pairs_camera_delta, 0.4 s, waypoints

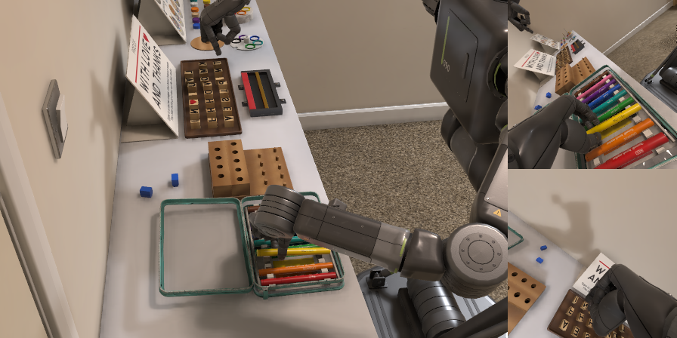R -85 -288 1368, 1 80 60, -99 9 -10, 0, tips 21 44 80, 18 47 124, 6 44 75, -10 40 67, -22 39 60. L 53 159 1120, 5 79 61, 14 60 -79, 10, tips 15 -35 125, 24 -59 126, 6 -60 125, -10 -43 56, -22 -42 51. Base. Camera 851, -1 -80 -61

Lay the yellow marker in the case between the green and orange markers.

R: position x=+0 y=+0 z=+0 rotation rx=-0.1 ry=-0.5 rz=+0.6 thumb thumb_x=+1 thumb_y=+1 thumb_z=+0 index index_x=+0 index_y=+1 index_z=+0 middle middle_x=+0 middle_y=+0 middle_z=+0 ring ring_x=+0 ring_y=+0 ring_z=+1 little little_x=+0 little_y=+0 little_z=+1 | L: position x=+0 y=+11 z=+8 rotation rx=+0.2 ry=-0.2 rz=+0.2 grip=+6 thumb thumb_x=+0 thumb_y=+2 thumb_z=+0 index index_x=+0 index_y=-3 index_z=+0 middle middle_x=+0 middle_y=-3 middle_z=+0 ring ring_x=+0 ring_y=+1 ring_z=+0 little little_x=+1 little_y=+1 little_z=+1 | base forward=+0 left=+0 turn_left=+0.0
